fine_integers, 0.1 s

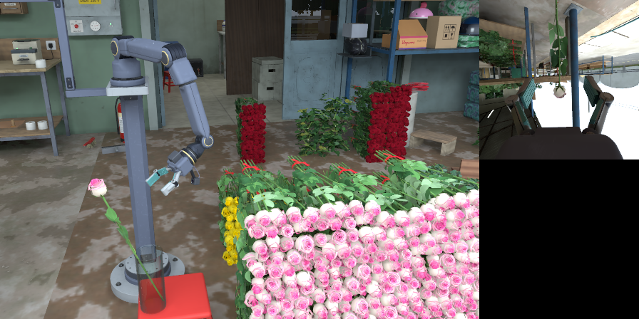R 545 82 731, 42 -75 -50, 87 49 0, 85. Camera 1821 104 1288, -92 18 -35, 20 98 -1
54456,8224,73059,10992,18630,-6264,8508

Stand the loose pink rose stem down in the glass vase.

53447,10022,74218,11007,18618,-6311,8507
